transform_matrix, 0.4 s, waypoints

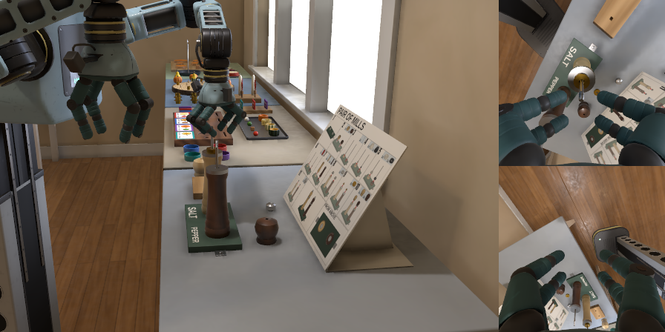R 314 -361 342, 0 0 -100, -98 21 0, 48, tips 18 -32 131, 19 32 131, -19 32 131, -19 -32 131. L 403 84 217, 0 0 -100, 67 74 0, 34, tips 19 25 109, 19 -25 110, -19 -25 110, -19 25 110. Base. Camera 606 -1130 542, -10 95 -31, 99 11 1
right matrix: -0.213 -0.977 0.000 0.314 -0.977 0.213 0.003 -0.361 -0.003 0.001 -1.000 0.342; gripper: 0.048; thumb: 0.018 -0.032 0.131; index: 0.019 0.032 0.131; middle: -0.019 0.032 0.131; ring: -0.019 -0.032 0.131
left matrix: -0.740 0.673 0.003 0.403 0.673 0.740 -0.003 0.084 -0.005 0.000 -1.000 0.217; gripper: 0.034; thumb: 0.019 0.025 0.109; index: 0.019 -0.025 0.110; middle: -0.019 -0.025 0.110; ring: -0.019 0.025 0.110
base: 0.000 0.000 0.000

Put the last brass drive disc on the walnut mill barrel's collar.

right matrix: -0.214 -0.977 0.001 0.313 -0.977 0.214 0.000 -0.362 0.000 -0.001 -1.000 0.342; thumb: 0.019 -0.032 0.130
left matrix: -0.732 0.682 -0.001 0.403 0.682 0.732 -0.006 0.084 -0.003 -0.005 -1.000 0.247; gripper: 0.035; thumb: 0.019 0.026 0.110; middle: -0.019 -0.025 0.109
